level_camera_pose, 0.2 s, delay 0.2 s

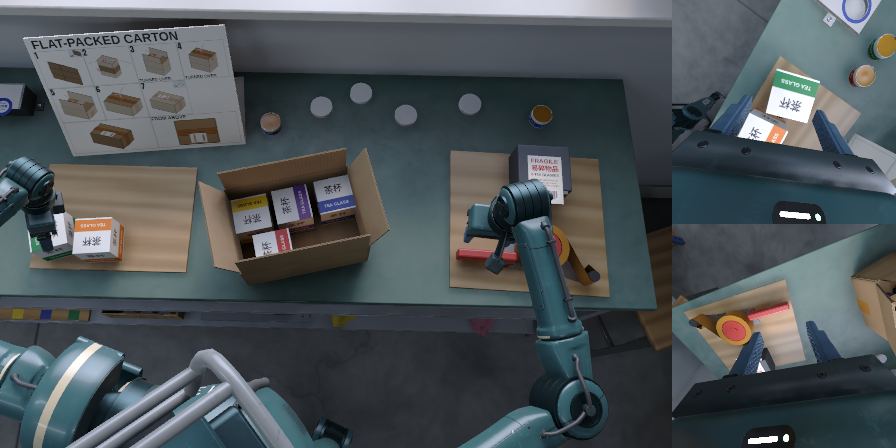R 281 1006 293, -1 100 2, -99 -1 12, 60. L -608 1116 352, -33 94 -13, -32 2 95, 86. Base. Camera 1265, 0 95 30, 100 0 0
R570752323499600502401499512060 L348779338467594487468502595086 B500500500

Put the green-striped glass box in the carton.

L345780338466593488471502596086
